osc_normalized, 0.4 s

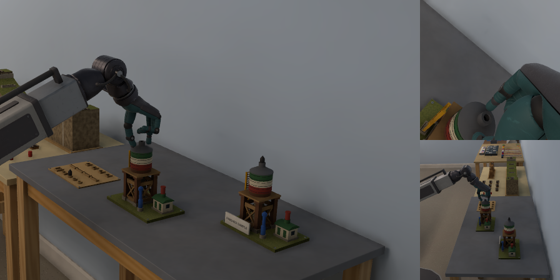R 678 -48 180, -1 1 -100, 99 -11 -1, 15, tips 15 23 122, 15 72 123, 7 36 85, -8 31 78, -18 32 70. Base. Camera -386 -1318 678, 69 66 -28, 70 -71 5

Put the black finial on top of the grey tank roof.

[-0.010, 0.071, 0.110, 0.000, 0.000, 0.000, 0.83, 0.005, 0.029, -0.007, 0.004, -0.016, 0.000, 0.000, 0.000, 0.000, 0.004, 0.000, -0.007, 0.000, 0.000, 0.000, 0.000, 0.000, 0.000]
